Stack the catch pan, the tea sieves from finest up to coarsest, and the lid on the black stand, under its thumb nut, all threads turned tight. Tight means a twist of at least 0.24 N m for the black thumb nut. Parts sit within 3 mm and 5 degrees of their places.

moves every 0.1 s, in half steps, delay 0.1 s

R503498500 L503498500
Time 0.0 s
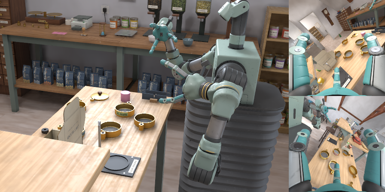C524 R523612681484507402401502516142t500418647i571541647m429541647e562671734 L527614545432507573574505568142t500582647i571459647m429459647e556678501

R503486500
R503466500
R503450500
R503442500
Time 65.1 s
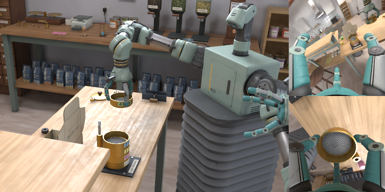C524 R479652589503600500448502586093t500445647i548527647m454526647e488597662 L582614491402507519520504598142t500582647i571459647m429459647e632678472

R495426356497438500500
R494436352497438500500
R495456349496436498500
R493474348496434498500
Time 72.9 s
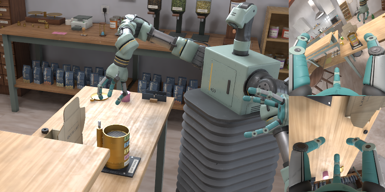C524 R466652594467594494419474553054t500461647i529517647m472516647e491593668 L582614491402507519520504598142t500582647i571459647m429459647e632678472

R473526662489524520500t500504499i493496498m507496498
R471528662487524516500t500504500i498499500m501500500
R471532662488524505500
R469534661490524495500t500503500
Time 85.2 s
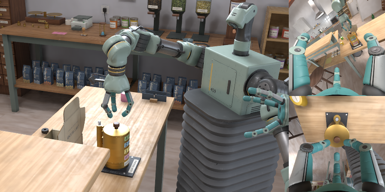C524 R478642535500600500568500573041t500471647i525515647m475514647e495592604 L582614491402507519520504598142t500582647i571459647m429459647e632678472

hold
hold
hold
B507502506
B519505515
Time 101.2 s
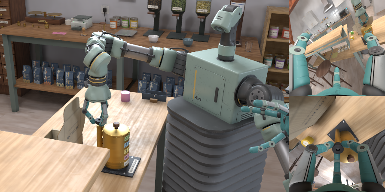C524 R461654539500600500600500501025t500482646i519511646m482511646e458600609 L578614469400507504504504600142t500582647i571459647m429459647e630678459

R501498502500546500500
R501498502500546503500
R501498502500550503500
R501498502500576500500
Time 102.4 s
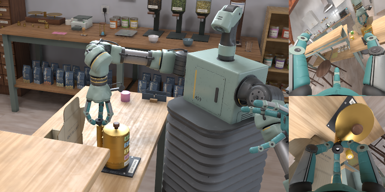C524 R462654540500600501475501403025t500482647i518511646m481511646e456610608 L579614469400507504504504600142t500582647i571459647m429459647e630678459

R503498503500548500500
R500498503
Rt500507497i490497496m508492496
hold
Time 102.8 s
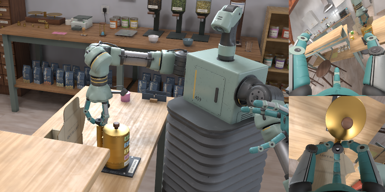C524 R462654540500600501455501411025t500482647i518511646m481511646e456611608 L579614469400507504504504600142t500582647i571459647m429459647e630678459

Rt500506498i493498497m506494497
R499498498t500502499i498499499m503498499
R499498496498496501500t500499500i501500500m500501500
R499498496498484501500t500498500i502501500m499501500
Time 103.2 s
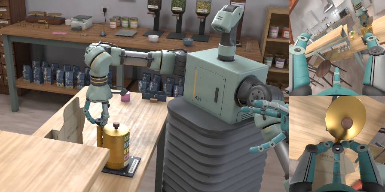C524 R462654540500600501456501410027t500479647i519511646m480511647e456611608 L579614469400507504504504600142t500582647i571459647m429459647e630678459

R499498498498468501500t500498500i503502500m498502500
R500498500500430500500t500498499i504503500m497503500
R500498500500394500500t500495499m496503500
R501498502500370500500t500495499m498501500
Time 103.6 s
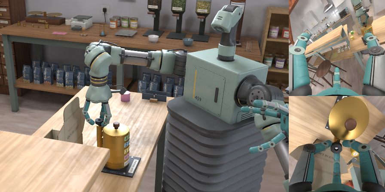C524 R462654539500600501490500400036t500475647i523513646m477513647e456609608 L578614469400507504504504600142t500582647i571459647m429459647e630678459

R503498503499362498500i501500501
R504498505499360498500t500499500
R504496505500358500500
R501498504500358500500t500501500
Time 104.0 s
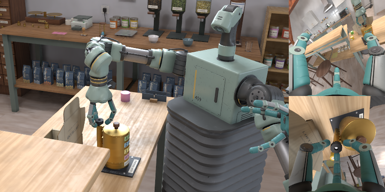C524 R462654539500600500568500427039t500472646i524514647m476514647e457604609 L579614469400507504504504600142t500582647i571459647m429459647e630678459

R501496504500358500500
R501498504500360500500
R501496504500360500500
R501498504500360500500
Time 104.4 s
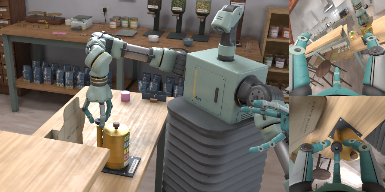C524 R462654539500600500600500504039t500472646i524514647m476514647e458599610 L578614469400507504504504600142t500582647i571459647m429459647e630678459

R501498504500358500500
R500498503500358500500
R500498503500358500500
R500498503500360500500
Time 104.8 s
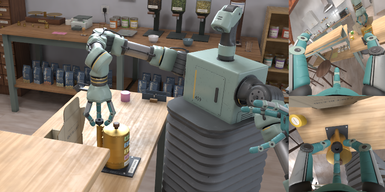C524 R462654539500600501562500579039t500472646i524514647m476514647e459596610 L578614469400507504504504600142t500582647i571459647m429459647e630678459

R500498503499360498500
R501498504499360498500
R498498504499358498500
R500496503498358501500
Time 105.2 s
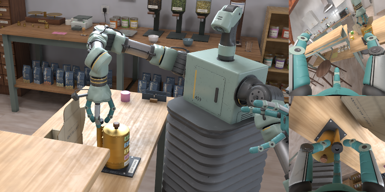C524 R462654539500600500471500596039t500472646i524514647m476514647e460593610 L578614469400507504504504600142t500582647i571459647m429459647e630678459

R500498503500358500500
R501496502500360500500
R500498503500360500500
R500498503499360498500
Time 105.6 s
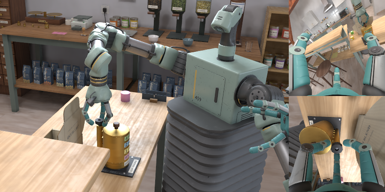C524 R462654539500600500409500540039t500472646i524514647m476514647e461590610 L579614469400507504504504600142t500582647i571459647m429459647e630678459

R500498503500358500500
R500498500500358500500
R501496502500358500500
R501498502500360500500
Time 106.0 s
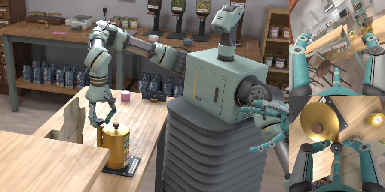C524 R462654539500600500406500467039t500472646i524514647m476514647e461588609 L578614469400507504504504600142t500582647i571459647m429459647e630678459

R501498502500366500500
R503498503500406500500
hold
hold
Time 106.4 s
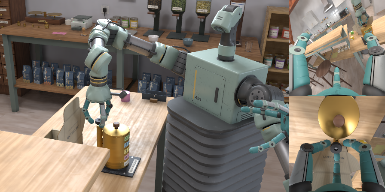C524 R462654539500600500443500418039t500472646i524514647m476514647e462587609 L579614469400507504504504600142t500582647i571459647m429459647e630678459

R500498503
hold
Rt500504500i496498500m504498500
Ri495497500m505497500
Rt500504500
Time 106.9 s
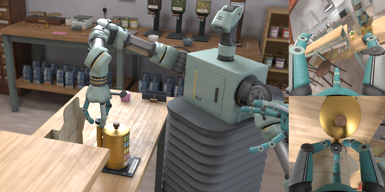C524 R462654539500600500443500418031t500476646i520512647m480512647e462587609 L578614469400507504504504600142t500582647i571459647m429459647e630678459

R500498503500504500500t500504500i495497500m505497500
R500498503500506500500t500499500i495497500m505497500
R500498503500512500500t500501500i499500500m501499500
R501498504500524500500t500505498i494497497m505497497
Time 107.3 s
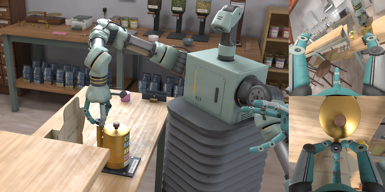C524 R462654539500600501439500421028t500476647i519510647m482510647e462587609 L579614469400507504504504600142t500582647i571459647m429459647e630678459

R501498504500562500500t500510496i489495494m510494494
R501498504498602501500t500512495i485493492m514492492
R501498504498630501500m513491493
R501496504498638501500
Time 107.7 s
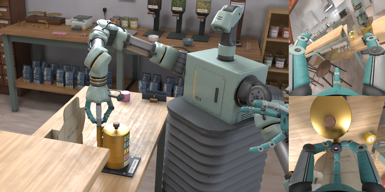C524 R462654539500600500409500459025t500478646i518509646m483511646e461588609 L578614469400507504504504600142t500582647i571459647m429459647e630678459

R501496504500640500500
R503496503500640500500m512491493
R503496503500640500500t500507498i491495496m508493496
R503496503498640501500
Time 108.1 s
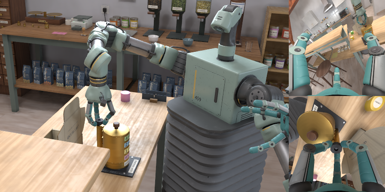C524 R462654539500600501414500551026t500478646i518510646m483511646e461590609 L578614469400507504504504600142t500582647i571459647m429459647e630678459

R503498503498640501500t500508497i489494495m510491495
R503498503498640501500i487494494m511490494
R503498500500640500500t500510496i486493493m512490493
R503498500500640500500
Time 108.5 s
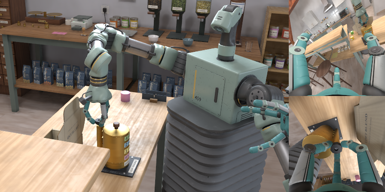C524 R462654540500600500471500596025t500479646i517510647m483511646e460593610 L578614469400507504504504600142t500582647i571459647m429459647e630678459

R503498500500640500500
R503498500500640500500m512489493
R503496500500640500500e493526495
R503498500501640502500
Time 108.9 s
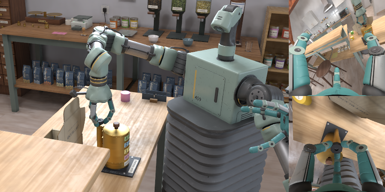C524 R462655540500600500553500585025t500479646i518510647m483511646e459596610 L578614470400507504504504600142t500582647i571459647m429459647e630678459

R503498500501640502500
R502496499501640502500
R502496499498640501500
R502498499498636501500
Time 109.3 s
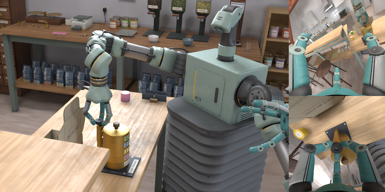C524 R462655540500600501599500516025t500479646i518510647m483511646e458600609 L578614469400507504504504600142t500582647i571459647m429459647e630678458

R500498500498608501500
R500498500500578500500
R500498500500556500500
R500496500500548500500
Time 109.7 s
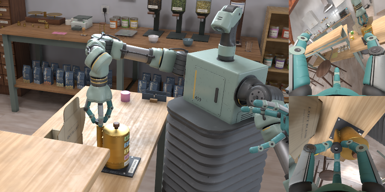C524 R462655539500600500592500461025t500478646i518510647m483511646e457602609 L579614469400507504504504600142t500582647i571459647m429459647e630678458

R500496500500546500500
R500498500500550500500
R500498500500578500500
R498498501498608501500
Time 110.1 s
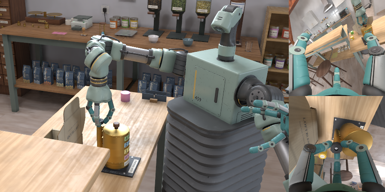C524 R462655539501600501574500433025t500478646i518510647m483510646e457604609 L578614469400507504504504600142t500582647i571459647m429459647e630678458

R498498501500630503500
R498498501501638502500
R498498501500640500500
R498498501500632500500
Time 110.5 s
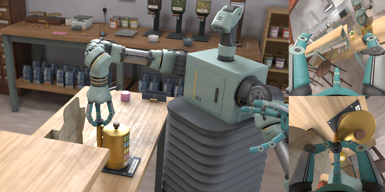C524 R462655539500600501502501400025t500478646i518510646m483510646e456608608 L579614469400507504504504600142t500582647i571459647m429459647e630678459

R500498503498592501500
R500496503500548500500
Rt500507497i490496495m507492496
hold
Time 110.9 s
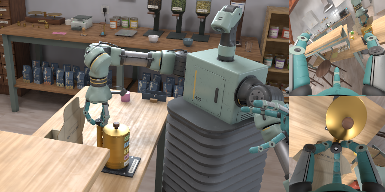C524 R462655539500600501462501408025t500478646i518510646m483510646e456611607 L578614469400507504504504600142t500582647i571459647m429459647e630678458

hold
R500498503498498501500t500504498i495498498m504496498
R500498503498496501500t500501500i500500501m501500500
R500498503498486501500t500499500i501501500m499501500
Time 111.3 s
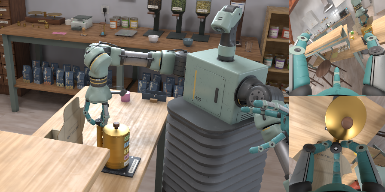C524 R462655539500600500462500407027t500477647i518510647m482510647e456611607 L579614469400507504504504600142t500582647i571459647m429459647e630678458

R501498504500468500500t500498500i502501500m498502500
R501498504500430500500t500497500i503502500m497502500
R503498503500396500500t500496500i503502500m497502500
R503498503500372500500
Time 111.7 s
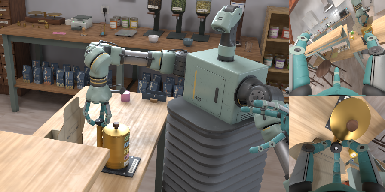C524 R462655539500600500497500400034t500473647i521512647m479512647e456609608 L578614469400507504504504600142t500582647i571459647m429459647e630678459

R503496503500364500500t500499500i503502500m497502500
R503498503500360500500t500501500
R501498504499360498500
R501498504500360500500
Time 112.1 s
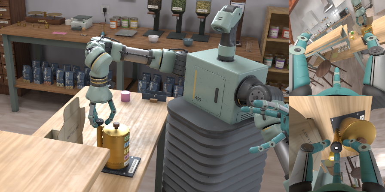C524 R462655539500600500572500431038t500473647i524513647m477514647e457604609 L579614469400507504504504600142t500582647i571459647m429459647e630678458

R501496504500360500500
R501496504500360500500
R503498503500360500500
R500498503500362500500
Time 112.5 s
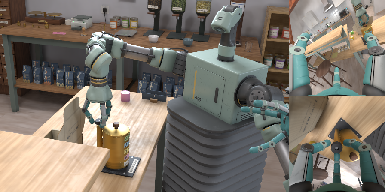C524 R462654539500600500600500509039t500473647i524514647m476514647e458599610 L578614469400507504504504600142t500582647i571459647m429459647e630678459

R501498504500362500500
R500498506500362500500
R500498503500360500500
R500498503500360500500
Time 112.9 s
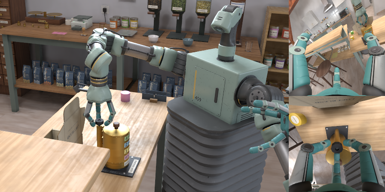C524 R462655539500600500559500580039t500473647i524514647m476514647e459596610 L578614469400507504504504600142t500582647i571459647m429459647e630678459

R500496503500360500500
R500498503499360498500
R500498503500360500500
R500498503500360500500
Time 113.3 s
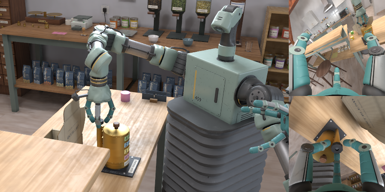C524 R462655539500600500468500595039t500473647i524514647m476514647e460593610 L578614469400507504504504600142t500582647i571459647m429459647e630678458

R500498503500362500500
R500496503499362498500
R500498503499360498500
R500498503500360500500
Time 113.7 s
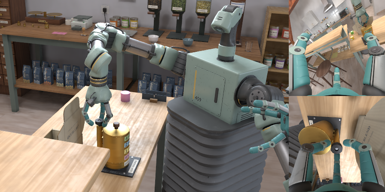C524 R462655539500600500413500548039t500473647i524514647m476514647e461591610 L579614469400507504504504600142t500582647i571459647m429459647e630678458

R500498503500360500500
R501496502500360500500
R501496502500360500500
R501498502500360500500
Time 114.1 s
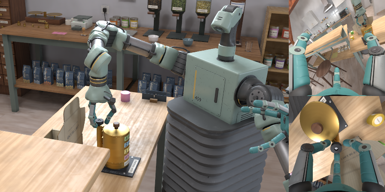C524 R462654539500600500406500466039t500473647i524514647m476514647e461588609 L578614469400507504504504600142t500582647i571459647m429459647e630678458

R501498502500368500500
R501498502500408500500
R501498502500454500500
hold
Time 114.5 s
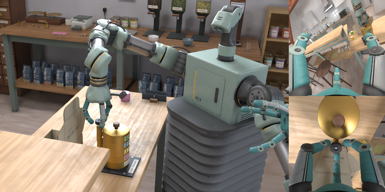C524 R462655539500600500443500418039t500473647i524514647m476514647e462587609 L578614469400507504504504600142t500582647i571459647m429459647e630678458

R501498504
hold
Rt500505500i495498500m504498500
Ri495497500m505497500
R500498503499502498500t500506500i495497500
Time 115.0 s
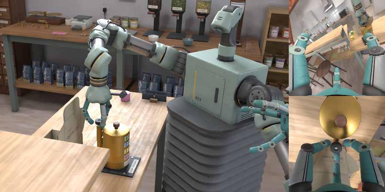C524 R462655539500600500443500418032t500476647i521512647m479512647e462587609 L578614469400507504504504600142t500582647i571459647m429459647e630678458

R500498503499504498500t500501500i495497500m505497500
R500498503500506500500i495497500m505497500
R501498502500512500500i497498499m501499499
R501498502500526500500t500507498i494497497m505497497
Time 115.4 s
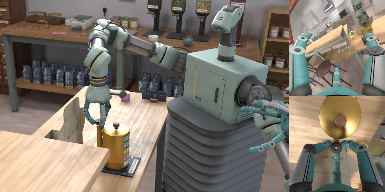C524 R462654539500600500441500419027t500476647i518510648m482511648e462587609 L578614469400507504504504600142t500582647i571459647m429459647e630678458

R500498503500562500500t500511496i489495494m510494494
R500498506498600501500t500514494i486493492m514491492
R501498504498628501500i487493493m514491493
R501498504498638501500
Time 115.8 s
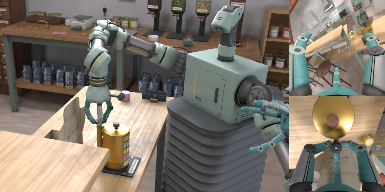C524 R462655539500600500414500449025t500478647i516509646m483511646e461589610 L579614469400507504504504600142t500582647i571459647m429459647e630678458

R501496504500640500500t500512495i487492493m513490493
R501496504500640500500
R501496504500640500500
R501496504500640500500
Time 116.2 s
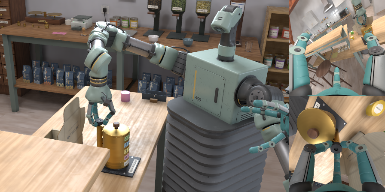C524 R462655539500600500405500531025t500478647i516510646m483511646e461590610 L578614469400507504504504600142t500582647i571459647m429459647e630678459

R503496503500640500500
R503496503500642500500
R503496503498642501500
R503496503500640503500
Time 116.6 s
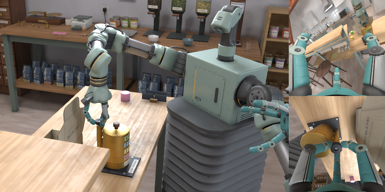C524 R462655540500600500461500592025t500478647i516510646m483511646e460593610 L578614469400507504504504600142t500582647i571459647m429459647e630678458

R504496502501640502500
R504498502500640500500
R503496500500640500500
R503496500498640501500m512489493
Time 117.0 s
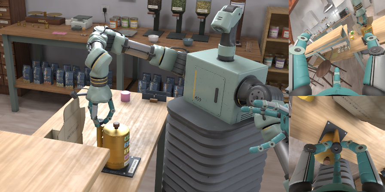C524 R462655540500600500553500585025t500478647i517510646m483511646e459596610 L578614469400507504504504600142t500582647i571459647m429459647e630678458

R503496500500640500500
R503498500498640501500
R503498500500640500500
R502496499500640500500e493530492
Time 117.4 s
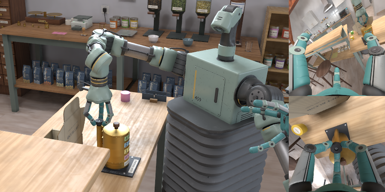C524 R462655540500600500597500526025t500478647i517510646m483511646e458599610 L578614469400507504504504600142t500582647i571459647m429459647e630678458

R500496500500640500500
R500496500500640500500
R500496500500640500500
R500496500500640500500
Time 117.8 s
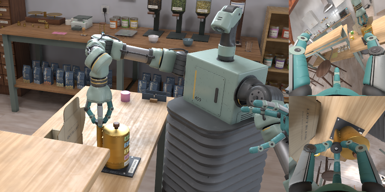C524 R462655539500600501583500444025t500478647i517510646m483511646e457604609 L578614469400507504504504600142t500582647i571459647m429459647e630678458

R498498501498640501500
R498498501498640501500i487492493m511489493
R498498501500640500500
R498496501500632500500
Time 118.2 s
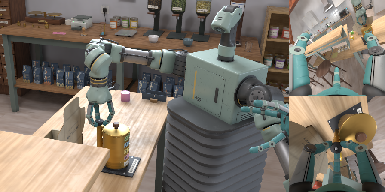C524 R462655539500600500513500401025t500478647i517509646m483510646e456609608 L579614469400507504504504600142t500582647i571459647m429459647e630678458

R500496503500592500500
R500496503500548500500
hold
hold
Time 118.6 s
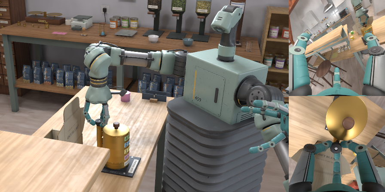C524 R462655539500600500462500408025t500478647i516509646m483510646e456611607 L578614469400507504504504600142t500582647i571459647m429459647e630678458

hold
R501496504498498501500t500506498i494496497m506494497
R501496504498496501500t500499500i500499500m501500500
R501496504500486500500t500499500i501501500m499501500
R501498504500468500500t500498500i502501500m498501500
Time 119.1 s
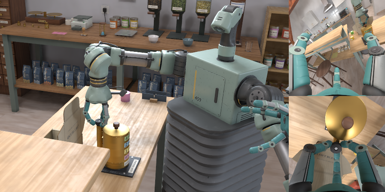C524 R462655539500600500464500407028t500476647i518510647m481511647e456611608 L578614469400507504504504600142t500582647i571459647m429459647e630678458

R501498504500430500500t500497500i503502500m497502500
R503498503500396500500t500496500i506503500m496502500
R503498503500372500500t500498500i506503500
R503498503500364500500i504502500m497501500
